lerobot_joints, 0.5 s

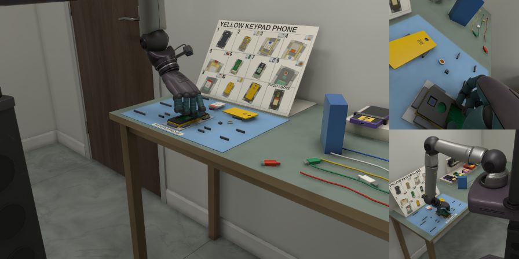R joints 10 84 7 87 107 -46 -10, 441 -140 9, 0 0 -100, -33 -94 0, 17, tips 17 25 105, 17 69 106, 6 44 74, -10 40 67, -22 39 60. Torso joints 823. Base. Camera -418 -607 366, 82 43 -37, 46 -89 -2
{"j1.pos": 10.2, "j2.pos": 84.3, "j3.pos": 7.3, "j4.pos": 86.8, "j5.pos": 106.9, "j6.pos": -46.2, "j7.pos": -10.2, "grip.pos": 17, "thumb_x.pos": 16.5, "thumb_y.pos": 24.8, "thumb_z.pos": 105.0, "index_x.pos": 17.2, "index_y.pos": 69.4, "index_z.pos": 105.7, "middle_x.pos": 6.2, "middle_y.pos": 43.6, "middle_z.pos": 74.4, "ring_x.pos": -9.8, "ring_y.pos": 40.2, "ring_z.pos": 66.6, "little_x.pos": -21.6, "little_y.pos": 39.0, "little_z.pos": 60.0, "t1.pos": 822.7, "forward.pos": 0.0, "left.pos": 0.0, "turn_left.pos": 0.0}

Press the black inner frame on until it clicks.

{"j1.pos": 10.4, "j2.pos": 84.8, "j3.pos": 7.5, "j4.pos": 86.4, "j5.pos": 107.1, "j6.pos": -46.4, "j7.pos": -10.4, "grip.pos": 0, "thumb_x.pos": 17.8, "thumb_y.pos": 37.9, "thumb_z.pos": 102.6, "index_x.pos": 19.4, "index_y.pos": 57.4, "index_z.pos": 102.6, "middle_x.pos": 6.2, "middle_y.pos": 43.6, "middle_z.pos": 70.2, "ring_x.pos": -9.7, "ring_y.pos": 40.2, "ring_z.pos": 61.9, "little_x.pos": -20.0, "little_y.pos": 39.0, "little_z.pos": 55.7, "t1.pos": 821.2, "forward.pos": -0.2, "left.pos": -0.1, "turn_left.pos": 0.0}
